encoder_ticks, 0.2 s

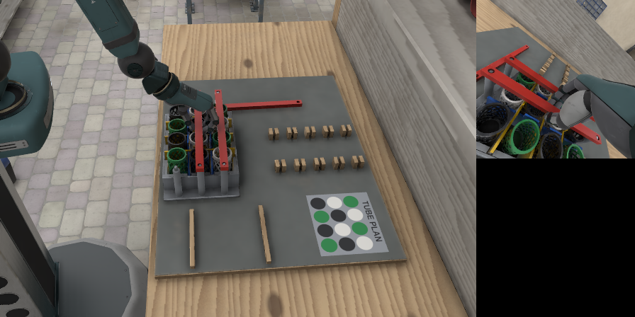R joints 10 20 140 -18 8, 483 -58 123, 3 7 -100, 96 -28 1, 14, tips 16 33 124, 24 61 125, 6 63 124. Torso joints 719. Base. Camera 350 -868 843, 20 67 -71, 96 -26 2
2167,2276,3640,1846,2135,14,16,33,124,24,61,125,6,63,124,719,0,0,2048

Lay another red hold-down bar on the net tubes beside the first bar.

2165,2264,3642,1856,2137,18,16,30,124,24,64,125,6,66,124,719,0,0,2048
